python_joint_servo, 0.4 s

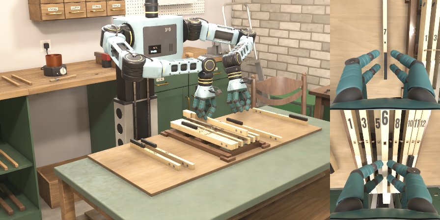R joints 71 19 -85 94 -109 91 -16, 438 -18 107, 1 -3 -100, 1 -100 3, 5, tips 18 -11 130, 19 11 131, -19 10 130, -19 -11 130. L joints 74 55 -93 118 -123 70 -20, 471 173 106, 33 -6 -94, 0 -100 6, 22, tips 19 19 131, 19 -19 131, -19 -19 132, -19 19 131. Torso joints 766. Base. Camera 1696 -1213 652, -76 59 -29, 62 78 -2
right.servo_j([1.235, 0.329, -1.482, 1.637, -1.905, 1.593, -0.284])
right.gripper.move(0.005)
right.move_thumb(0.018, -0.011, 0.130)
right.move_index(0.019, 0.011, 0.131)
right.move_middle(-0.019, 0.010, 0.130)
right.move_ring(-0.019, -0.011, 0.130)
left.servo_j([1.294, 0.958, -1.623, 2.064, -2.149, 1.215, -0.350])
left.gripper.move(0.022)
left.move_thumb(0.019, 0.019, 0.131)
left.move_index(0.019, -0.019, 0.131)
left.move_middle(-0.019, -0.019, 0.132)
left.move_ring(-0.019, 0.019, 0.131)
torso.move(0.766)
base.move(0.000, 0.000, 0.000)

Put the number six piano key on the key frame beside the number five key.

right.servo_j([1.232, 0.342, -1.497, 1.671, -1.941, 1.578, -0.268])
right.gripper.move(0.000)
right.move_thumb(0.019, 0.013, 0.116)
right.move_index(0.019, -0.025, 0.105)
right.move_middle(-0.019, -0.025, 0.105)
right.move_ring(-0.019, 0.024, 0.106)
left.move_thumb(0.019, 0.019, 0.132)
left.move_middle(-0.019, -0.019, 0.131)
